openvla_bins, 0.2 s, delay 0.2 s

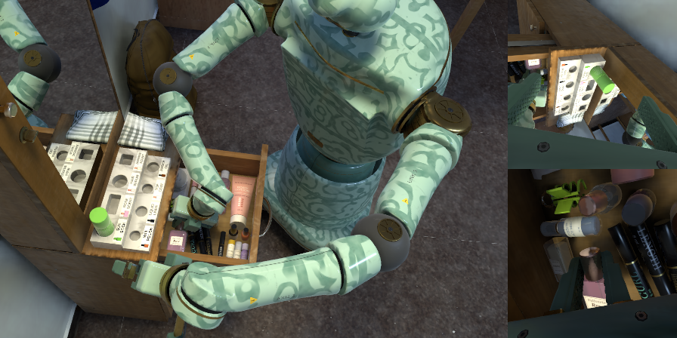R -195 148 1163, -49 42 77, 87 31 39, 21. L -186 190 776, -56 7 82, -78 -36 -50, 110. Base. Camera 1133, 8 -51 -85

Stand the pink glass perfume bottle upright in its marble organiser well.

137 115 116 148 108 124 29 128 128 128 128 128 128 255 128 128 128
